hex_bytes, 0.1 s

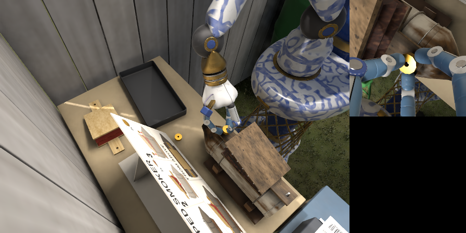R 143 559 330, 28 87 -41, -50 49 71, 19, tips 0 -13 143, 18 8 146, -18 11 146. Base. Camera 719, -1 83 55, 100 1 0

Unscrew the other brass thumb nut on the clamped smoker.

8008008007D18FF9CED728007E87FB80E8087FA7E680F7F4800800800
